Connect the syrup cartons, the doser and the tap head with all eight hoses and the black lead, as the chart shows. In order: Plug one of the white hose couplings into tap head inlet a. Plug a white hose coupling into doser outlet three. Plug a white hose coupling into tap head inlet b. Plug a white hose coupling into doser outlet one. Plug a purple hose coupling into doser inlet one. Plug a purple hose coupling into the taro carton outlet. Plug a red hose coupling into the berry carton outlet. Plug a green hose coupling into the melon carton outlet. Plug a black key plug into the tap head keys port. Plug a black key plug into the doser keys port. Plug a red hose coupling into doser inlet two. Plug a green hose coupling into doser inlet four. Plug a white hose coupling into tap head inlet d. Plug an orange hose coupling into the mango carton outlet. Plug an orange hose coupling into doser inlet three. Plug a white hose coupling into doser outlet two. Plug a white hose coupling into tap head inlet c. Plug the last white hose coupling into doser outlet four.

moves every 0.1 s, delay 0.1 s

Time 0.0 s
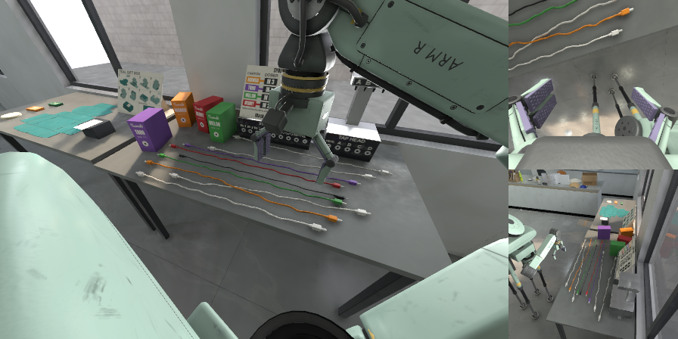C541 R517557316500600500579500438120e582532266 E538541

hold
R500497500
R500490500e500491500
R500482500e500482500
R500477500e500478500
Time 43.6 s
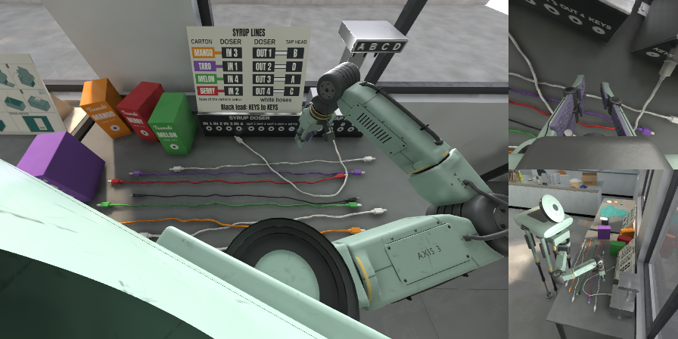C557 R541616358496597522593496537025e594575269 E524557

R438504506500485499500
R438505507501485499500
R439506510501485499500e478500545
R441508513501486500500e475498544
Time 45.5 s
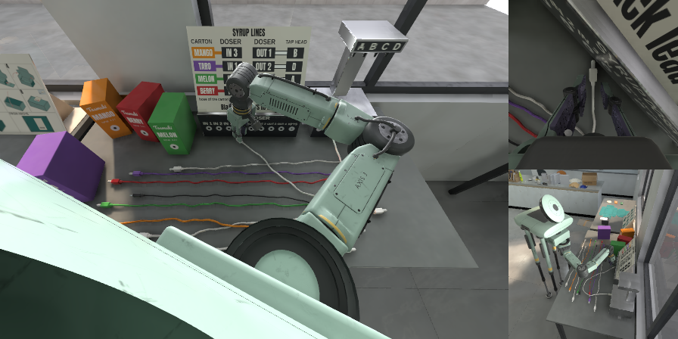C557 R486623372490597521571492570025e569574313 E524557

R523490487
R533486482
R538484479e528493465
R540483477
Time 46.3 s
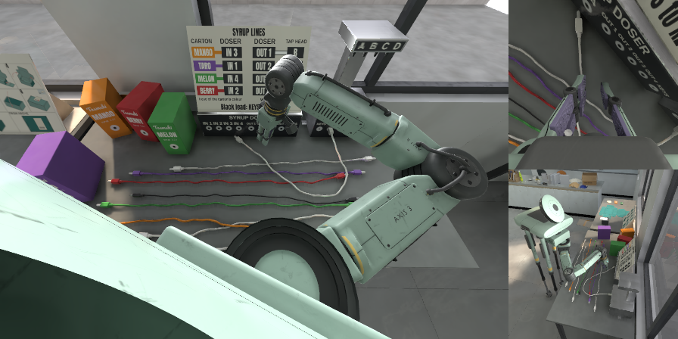C557 R512612358490597522571492570025e586571290 E524557

R505498497
hold
hold
hold
B497503501
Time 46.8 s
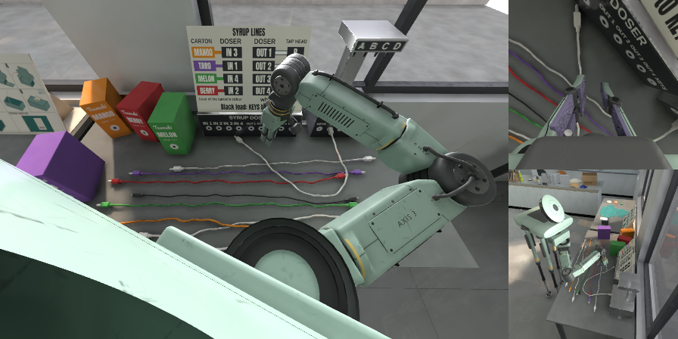C557 R513611357490597521571492570025e587572288 E524557

B492509501
B487515500
B481521500
B476526501
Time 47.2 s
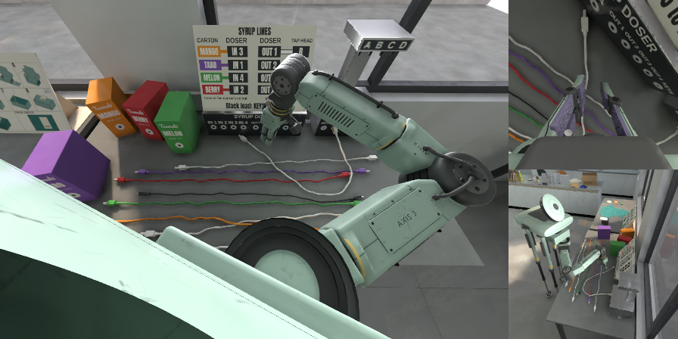C557 R513611357490597521571492570025e587571288 E524557

B472530501
B469533501
B466537500
B464539500
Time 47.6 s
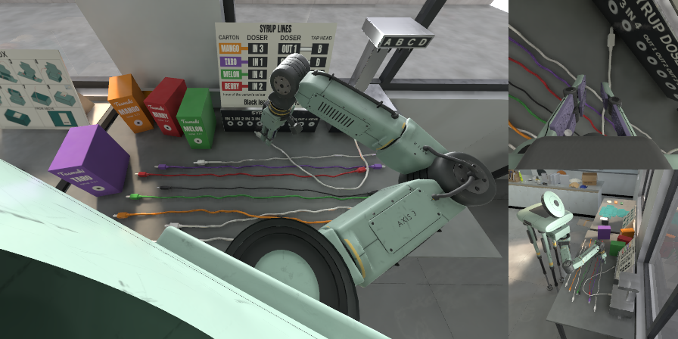C557 R513611357490597521571492570025e590571289 E524557

B463540501
B462540501
B463540501
B465538501
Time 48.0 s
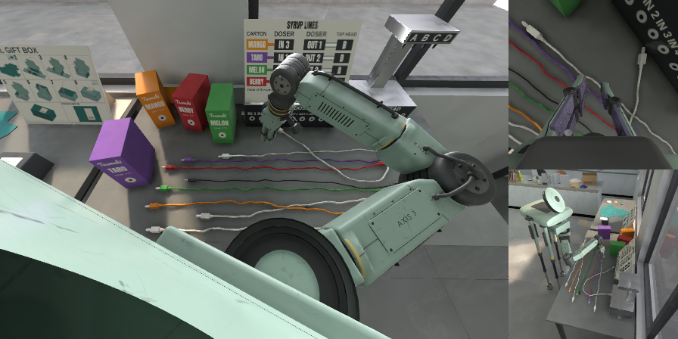C557 R513611357490597521571492570025e590572289 E524557

B467536501
B471532501
B475527501
B478523500
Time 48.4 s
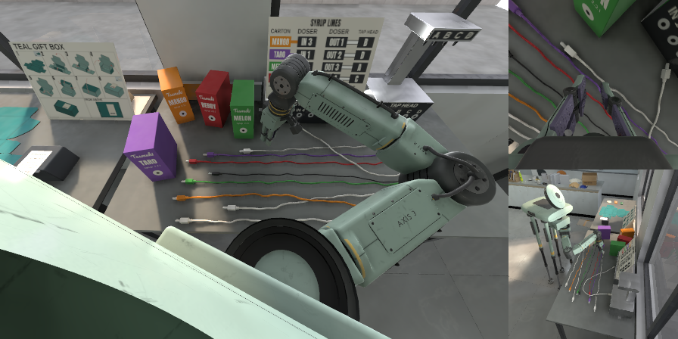C557 R513611357491597521571492570025e590571289 E524557

B483518500
B488513500
B494506500
hold
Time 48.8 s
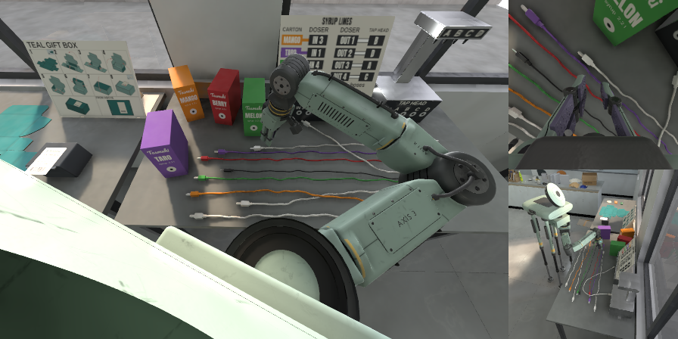C557 R514611357491597521571492570025e588571288 E524557

hold
hold
hold
hold
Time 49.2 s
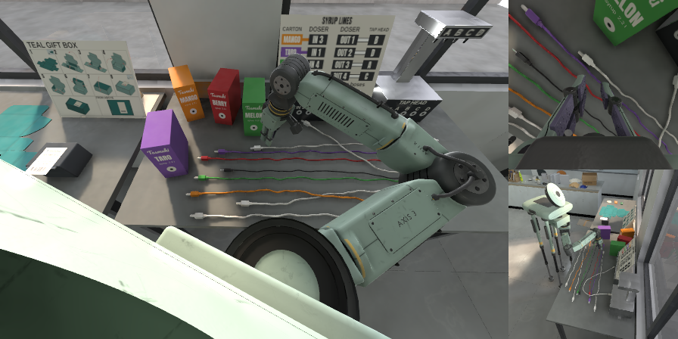C557 R513611357490597521571492570025e588571288 E524557

hold
R505501503
R511502506
R520503511
R529504516
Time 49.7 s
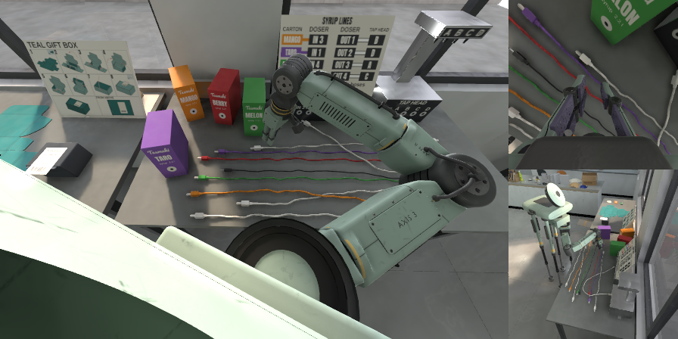C557 R517612359490597521571492570025e588573286 E524557

R539506523
R545508528e503506493
R547509531e502503496
R548509534e499503502
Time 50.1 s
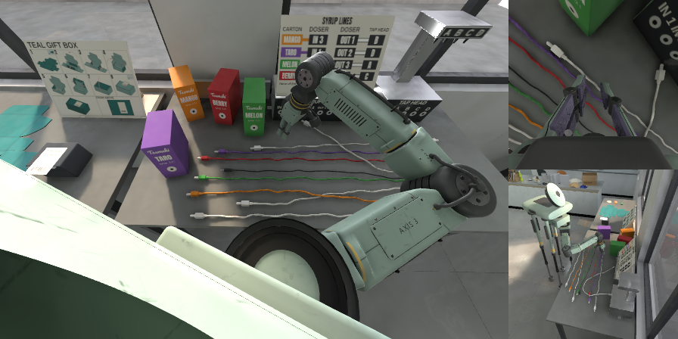C557 R534615369490597520571493570025e589576283 E524557

R546510537e496503509
R541511538e493503515
R534510536501501499500e491502519
R527508533e490502519
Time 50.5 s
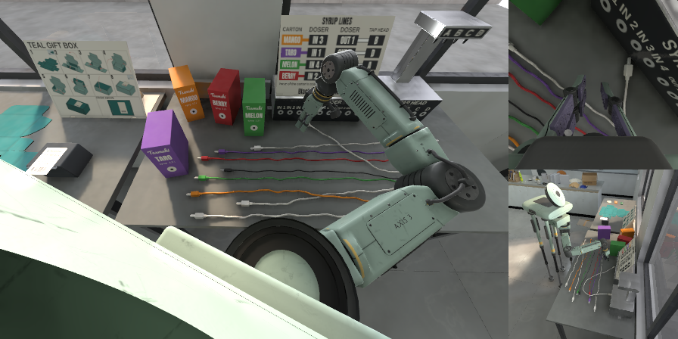C557 R552619383490597520571493570025e588577287 E524557

R520506528e490502518
R514506523e491498516
R508505516e493500512
R504502510e496499507
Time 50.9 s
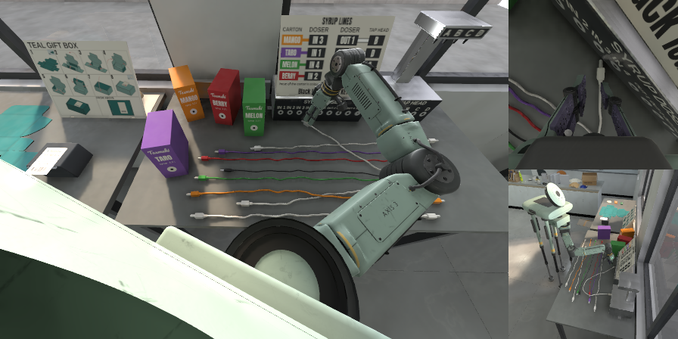C557 R562622396490597520572493569025e583577295 E524557

R501501505e498501503
Re499502502
hold
R500500500500500500500
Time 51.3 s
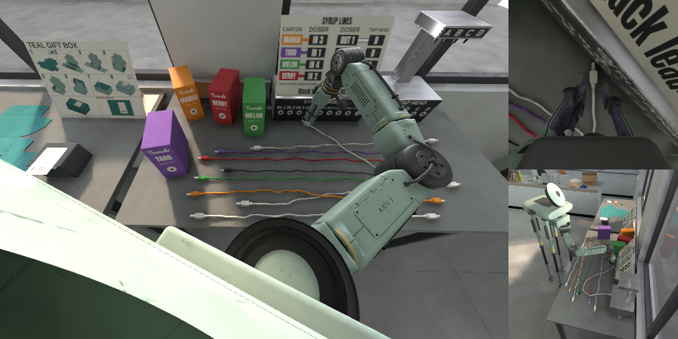C557 R563623398491597521572492569025e582578297 E524557

hold
hold
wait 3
R501500499
hold
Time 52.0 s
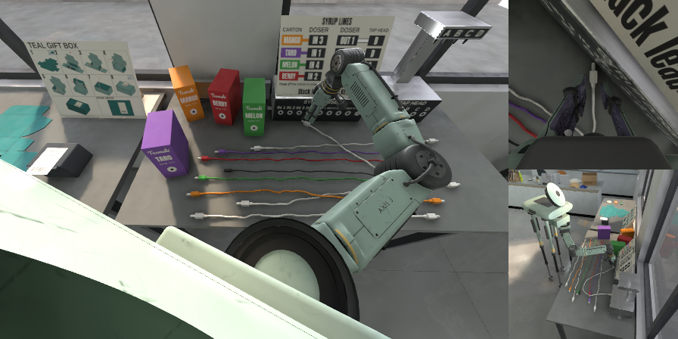C557 R563623398491597521572492569025e582578297 E524557

hold
hold
R501505501
R503509501
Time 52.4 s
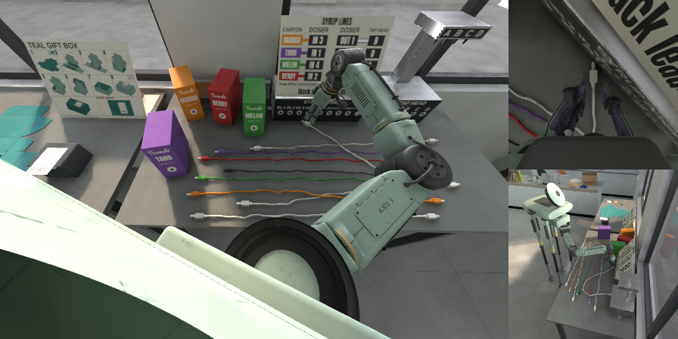C557 R563623398491597521572492569025e582578297 E524557

R503513501
R502513500
R501513500
R500511500
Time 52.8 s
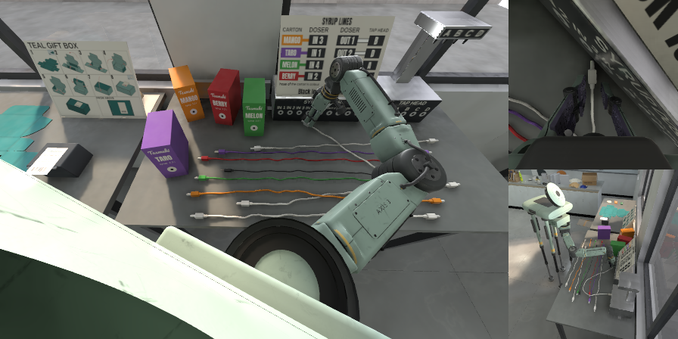C557 R564629399490597521572492569025e582581297 E524557

R500509500
R500508500
R500507500
R500505500
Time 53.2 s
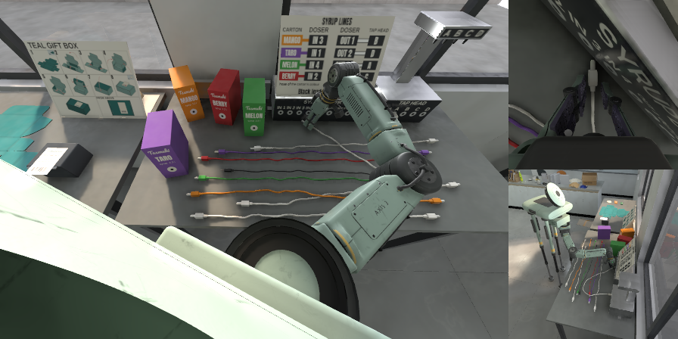C557 R564633399491597521572492569025e582583297 E524557

hold
hold
R500501500500500500484
hold
hold
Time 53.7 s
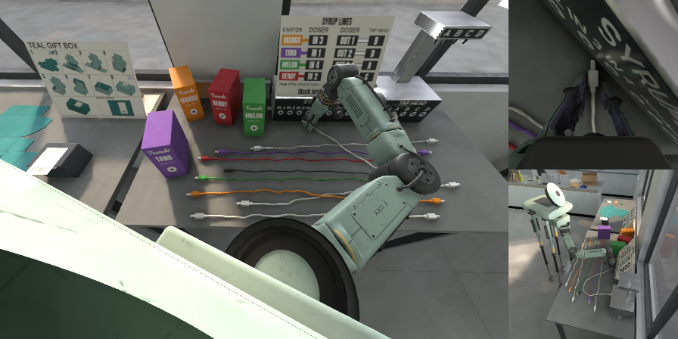C557 R564634399490597521572492569024e582584297 E524557

hold
hold
hold
hold
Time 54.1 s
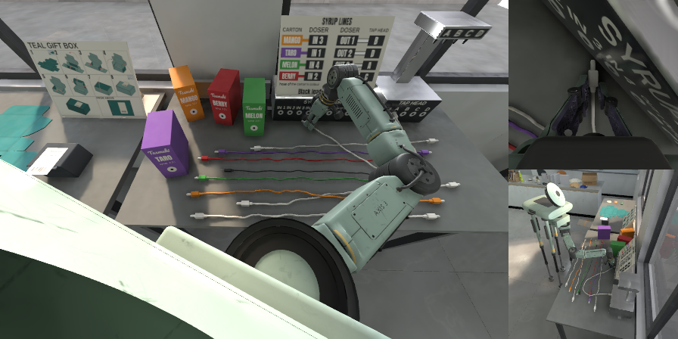C557 R564634399490597521572492569015e582584297 E524557

hold
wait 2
R500495496
R501489492
R504482488500502500500
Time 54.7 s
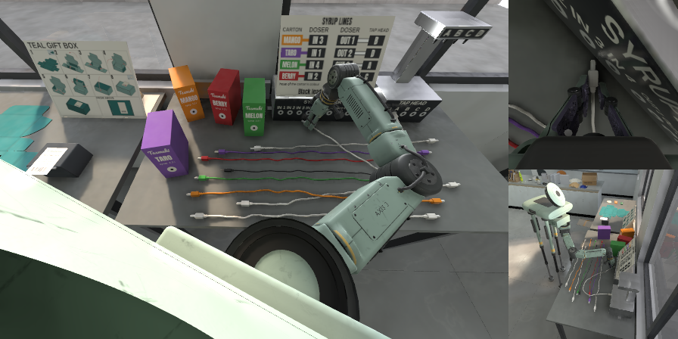C557 R564632397491597521572492569015e582584296 E524557

R507477485500505501500
R513476484499512501500
R518477485498520502500e508486486
R524481489498525503500e506487490
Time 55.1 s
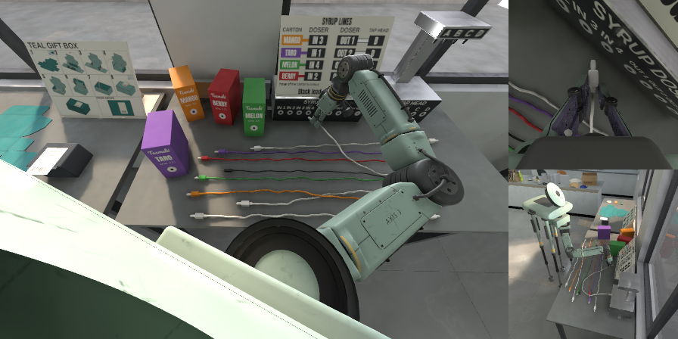C557 R569623391493597522581493558015e586581291 E524557

R528486493498527503500e504491492
R532491496499528502500e503494494
R533494498499527502500e502494496
R533499501499523502500
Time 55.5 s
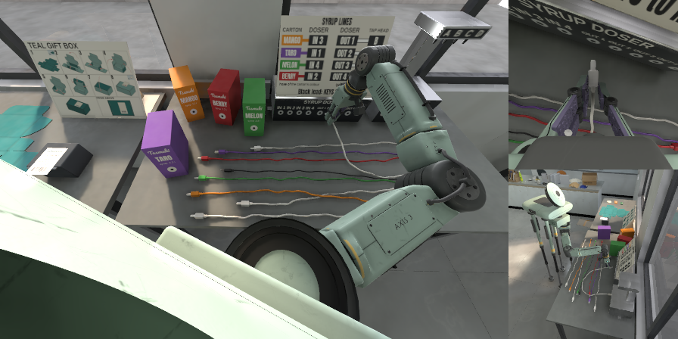C557 R581617388498598522598498521015e588576287 E524557

R532504504500519501500
R524511508500511501500
R516515510500504500500
R508514509
